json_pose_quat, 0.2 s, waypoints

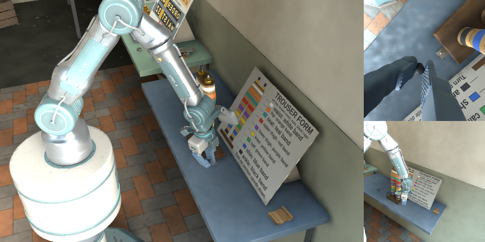R 469 -184 62, 19 9 -98, 89 41 21, 14. Base. Camera -8 -1138 1041, 29 74 -60, 92 -39 -4
{"arm": {"position": [0.469, -0.184, 0.062], "rotation": [0.057, 0.536, 0.838, 0.089], "gripper": 0.014}, "base": [0.000, 0.000, 0.000]}

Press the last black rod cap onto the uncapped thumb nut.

{"arm": {"position": [0.474, -0.180, 0.119], "rotation": [0.056, 0.535, 0.838, 0.089], "gripper": 0.010}}
